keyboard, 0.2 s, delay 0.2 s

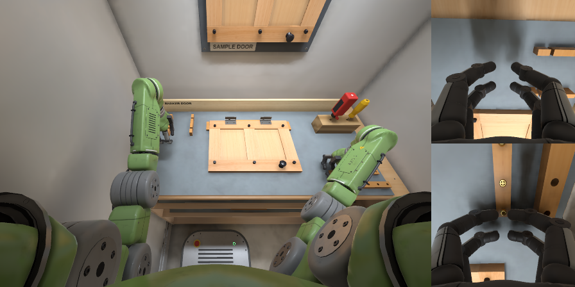R 508 666 294, 0 100 0, 0 0 -100, 11, tips 19 -13 131, 18 14 131, -18 14 131, -18 -14 131. L -220 586 430, 0 100 0, 0 0 100, 22, tips 19 19 146, 18 -19 147, -18 -20 147, -18 20 146. Base. Head 0 56. Camera 689, 0 83 56, 100 0 0

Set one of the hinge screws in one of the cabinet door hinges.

R> x11 thumb 0 2 0 index 0 -3 0 middle 0 -3 0 ring 0 3 0
